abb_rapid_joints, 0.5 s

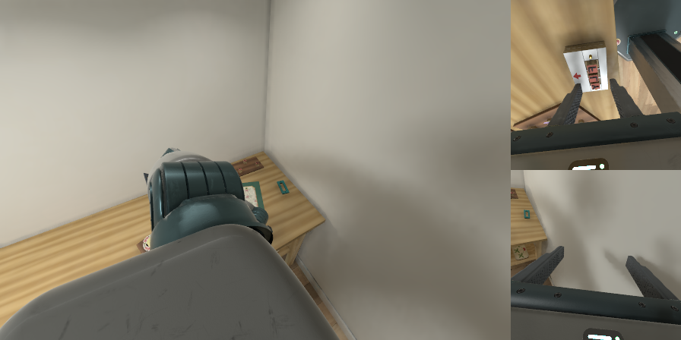R joints 70 46 -28 139 -101 90 15, 529 -142 641, 60 57 -57, 79 -52 31, 128. L joints -20 59 -36 127 48 -89 -131, 105 362 42, -44 1 -90, -1 -100 -1, 58. Torso joints 922. Base. Head 66 46. Camera 87 74 849, 28 64 -72, 91 -41 0
T_ROB_R: MoveAbsJ [69.8,45.6,-27.9,138.8,-101.3,89.7,14.8], vmax, fine, tool0;
T_ROB_R: g_MoveTo 128.0;
T_ROB_L: MoveAbsJ [-19.8,59.4,-36.1,127.1,48.5,-88.5,-130.8], vmax, fine, tool0;
T_ROB_L: g_MoveTo 57.5;
Set_torso [922.3];
Set_base [0.0,0.0,0.0];
Set_head [65.9,45.9];

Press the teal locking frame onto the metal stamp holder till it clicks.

T_ROB_L: MoveAbsJ [-24.7,63.6,-32.0,137.9,36.5,-89.8,-115.2], vmax, fine, tool0;
Set_base [-0.1,0.0,0.0];
Set_head [65.7,45.8];
